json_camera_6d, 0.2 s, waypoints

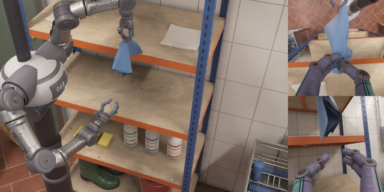R -126 27 1561, 57 -79 24, 78 42 -47, 19, tips 0 -16 96, 8 15 97, -8 15 97. L -67 -219 1481, -3 72 69, -89 -34 32, 0, tips 0 7 96, 8 0 97, -8 -2 98. Camera 2342, 1 -75 -66
{"right": {"position": [-0.126, 0.027, 1.561], "rotation": [-0.266, -0.454, -0.851, 0.777, 0.421, -0.467], "gripper": 0.019, "thumb": [0.000, -0.016, 0.096], "index": [0.008, 0.015, 0.097], "middle": [-0.008, 0.015, 0.097]}, "left": {"position": [-0.067, -0.219, 1.481], "rotation": [-0.464, 0.602, -0.650, -0.886, -0.337, 0.320], "gripper": 0.000, "thumb": [0.000, 0.007, 0.096], "index": [0.008, 0.000, 0.097], "middle": [-0.008, -0.002, 0.098]}}

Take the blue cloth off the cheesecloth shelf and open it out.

{"right": {"position": [-0.123, 0.020, 1.565], "rotation": [-0.271, -0.433, -0.860, 0.788, 0.413, -0.456], "gripper": 0.019, "thumb": [0.000, -0.015, 0.096], "index": [0.008, 0.015, 0.096], "middle": [-0.008, 0.015, 0.096]}, "left": {"position": [-0.067, -0.219, 1.481], "rotation": [-0.464, 0.602, -0.650, -0.885, -0.337, 0.320], "gripper": 0.001, "thumb": [0.000, -0.009, 0.088], "index": [0.008, 0.011, 0.090], "middle": [-0.008, 0.011, 0.090]}}
